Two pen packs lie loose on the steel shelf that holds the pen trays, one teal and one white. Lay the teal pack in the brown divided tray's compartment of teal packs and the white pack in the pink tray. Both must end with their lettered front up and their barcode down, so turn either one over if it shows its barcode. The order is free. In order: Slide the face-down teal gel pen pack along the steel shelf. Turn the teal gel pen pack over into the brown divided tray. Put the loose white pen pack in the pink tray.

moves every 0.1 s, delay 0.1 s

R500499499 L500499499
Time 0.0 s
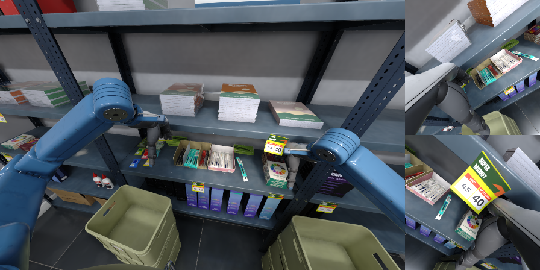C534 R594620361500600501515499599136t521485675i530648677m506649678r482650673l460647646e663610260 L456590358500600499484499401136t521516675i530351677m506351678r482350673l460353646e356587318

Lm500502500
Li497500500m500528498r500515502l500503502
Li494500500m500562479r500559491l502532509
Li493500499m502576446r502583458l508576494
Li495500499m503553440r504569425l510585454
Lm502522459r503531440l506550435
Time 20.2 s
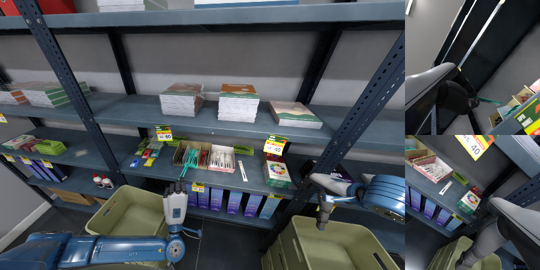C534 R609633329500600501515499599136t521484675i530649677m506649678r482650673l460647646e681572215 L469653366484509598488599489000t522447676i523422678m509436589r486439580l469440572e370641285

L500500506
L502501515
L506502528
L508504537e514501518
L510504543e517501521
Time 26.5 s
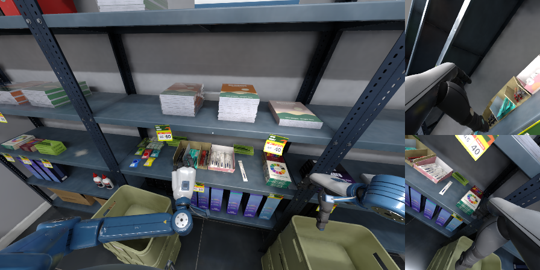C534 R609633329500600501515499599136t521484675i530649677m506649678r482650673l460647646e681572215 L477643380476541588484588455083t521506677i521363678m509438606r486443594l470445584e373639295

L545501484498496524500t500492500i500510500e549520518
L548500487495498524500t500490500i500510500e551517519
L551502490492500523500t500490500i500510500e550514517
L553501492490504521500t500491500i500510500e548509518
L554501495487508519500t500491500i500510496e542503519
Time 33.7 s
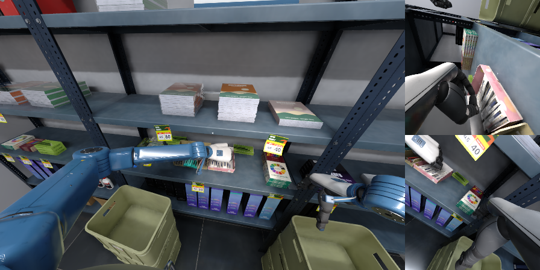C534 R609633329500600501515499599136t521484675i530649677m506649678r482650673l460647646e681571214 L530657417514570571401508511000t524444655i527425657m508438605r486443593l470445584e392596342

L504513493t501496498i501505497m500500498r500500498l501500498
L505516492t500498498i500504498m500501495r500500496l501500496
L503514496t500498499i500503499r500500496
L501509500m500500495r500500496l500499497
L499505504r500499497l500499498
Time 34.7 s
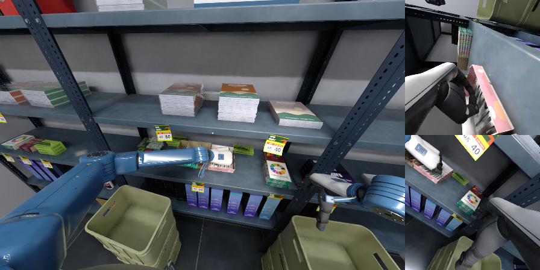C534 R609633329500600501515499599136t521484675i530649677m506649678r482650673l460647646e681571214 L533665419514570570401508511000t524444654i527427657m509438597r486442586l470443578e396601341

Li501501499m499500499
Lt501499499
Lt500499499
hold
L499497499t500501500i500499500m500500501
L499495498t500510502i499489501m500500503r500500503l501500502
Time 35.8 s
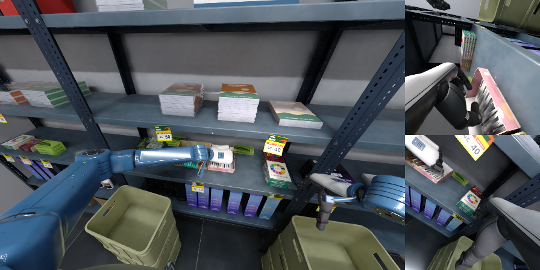C534 R609633328500600501515499599136t521484675i530649677m506649678r482650673l460647646e681571214 L532657411514569571401508511026t523466656i524401656m509437603r486442591l470445584e391598340

L491485450t500500498e482508488
L490489446500500500500t500499499r500501502e483511486
L490492445t500499500e484512486
L490493445e486512486
L490495446e488512487
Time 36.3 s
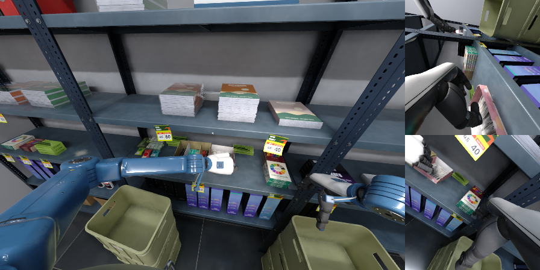C534 R609633329500600501515499599136t521484675i530649677m506649678r482650673l460647646e681571214 L528652386515569571401509512025t523466655i523401656m509438605r486443594l470444585e382603333

L492495452e491511489
L494496464e495508493
L496498478e497505496
L497499491e500501499
Le501499501
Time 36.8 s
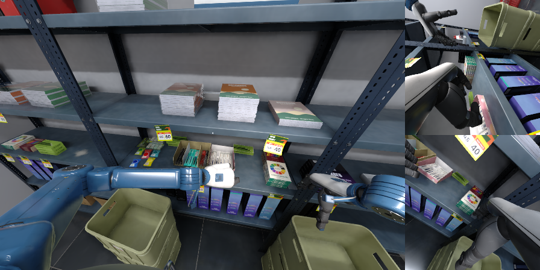C534 R609633329500600501515499599136t521484675i530649677m506649678r482650673l460647646e681572215 L526650370514569571401509512025t524466655i523401656m509438605r486443594l470444585e378607329

L499499499
hold
hold
hold
hold
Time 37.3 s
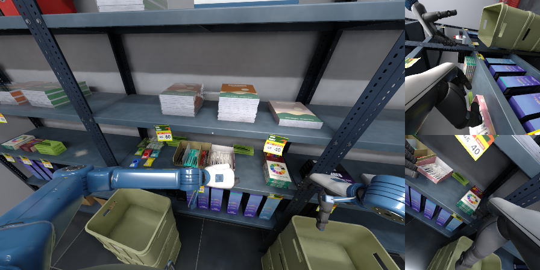C534 R609633329500600501515499599136t521484675i530649677m506649678r482650673l460647646e681572215 L526651370514570570401508512025t524466655i523401656m509438605r486443594l470444585e378607329

hold
hold
hold
hold
hold
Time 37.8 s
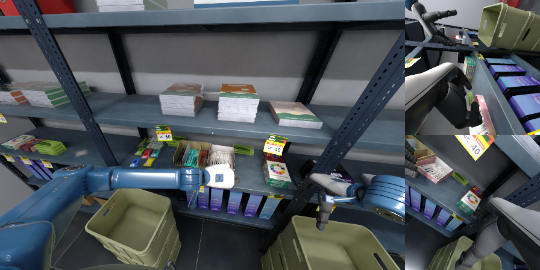C534 R609633329500600501515499599136t521484675i530649677m506649678r482650673l460647646e681572215 L526651370514570570401508512025t524466655i523401656m509438605r486443594l470444585e378607329

done
